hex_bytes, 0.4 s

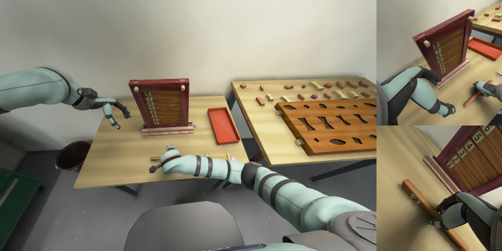R -74 604 250, 0 100 -2, -12 2 99, 7, tips 13 29 105, 18 49 103, 4 48 102. L -233 360 290, 39 87 -31, -6 -31 -95, 60, tips 13 -3 104, 18 -75 106, 4 -76 105. Base. Camera 1344, 1 80 60, 100 -2 0

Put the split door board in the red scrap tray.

7C881C6078037FF7ADFFF800800800800800800800800800800800800800800800429800800800800800800800800800800800800
